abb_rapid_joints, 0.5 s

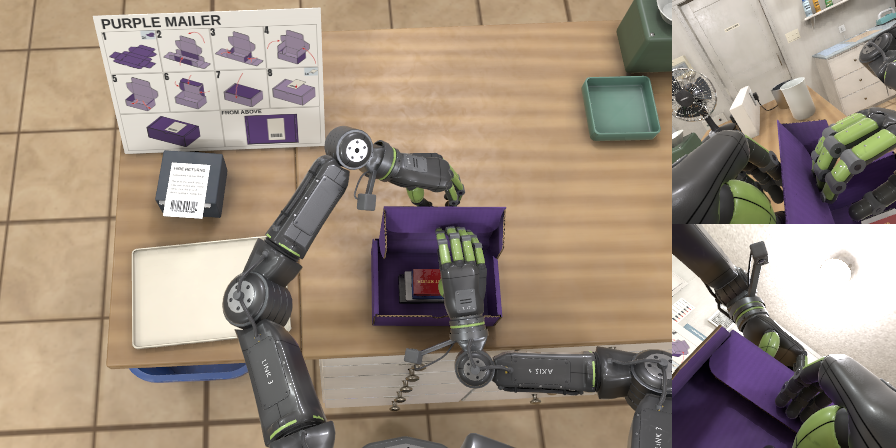R joints 65 14 -101 108 -46 -80 99, 503 102 1051, 88 31 -36, 34 14 93, 35, tips 15 21 125, 21 73 125, 4 70 125, -12 73 122, -28 75 109. L joints 72 34 -53 66 117 -78 -44, 556 116 1080, -17 -40 -90, -28 89 -35, 10, tips 15 -34 125, 21 -59 126, 4 -60 125, -13 -60 122, -28 -62 110. Torso joints 451. Base. Camera 21 200 2286, 36 7 -93, 20 -98 0
T_ROB_R: MoveAbsJ [65.1,14.2,-100.6,108.0,-45.9,-80.5,99.3], vmax, fine, tool0;
T_ROB_R: g_MoveTo 35.3;
T_ROB_R: Set_thumb [14.9,20.9,124.5];
T_ROB_R: Set_index [20.9,72.9,125.2];
T_ROB_R: Set_middle [3.8,69.5,125.1];
T_ROB_R: Set_ring [-12.4,72.7,122.0];
T_ROB_R: Set_little [-27.8,75.1,109.4];
T_ROB_L: MoveAbsJ [72.3,33.8,-52.7,65.8,116.6,-78.3,-43.7], vmax, fine, tool0;
T_ROB_L: g_MoveTo 10.3;
T_ROB_L: Set_thumb [15.1,-34.1,124.6];
T_ROB_L: Set_index [21.4,-59.1,125.8];
T_ROB_L: Set_middle [3.8,-59.8,125.4];
T_ROB_L: Set_ring [-12.8,-60.0,121.6];
T_ROB_L: Set_little [-27.5,-62.2,109.6];
Set_torso [451.4];
Set_base [0.0,0.0,0.0];

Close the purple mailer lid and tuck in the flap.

T_ROB_R: MoveAbsJ [66.4,14.9,-100.1,118.8,-43.6,-86.8,92.1], vmax, fine, tool0;
T_ROB_R: g_MoveTo 38.0;
T_ROB_R: Set_thumb [15.0,20.8,124.5];
T_ROB_R: Set_index [20.9,72.8,125.2];
T_ROB_R: Set_middle [3.8,74.5,126.1];
T_ROB_R: Set_ring [-12.4,72.7,122.1];
T_ROB_R: Set_little [-27.4,74.5,108.8];
T_ROB_L: MoveAbsJ [74.8,33.8,-54.3,72.2,115.8,-74.4,-36.3], vmax, fine, tool0;
T_ROB_L: g_MoveTo 10.8;
T_ROB_L: Set_thumb [15.2,-34.0,124.6];
T_ROB_L: Set_index [21.7,-60.1,126.1];
T_ROB_L: Set_middle [3.8,-59.8,125.9];
T_ROB_L: Set_ring [-12.0,-59.6,121.8];
T_ROB_L: Set_little [-27.6,-62.2,109.6];
Set_torso [453.0];
Set_base [0.0,-0.2,0.0];
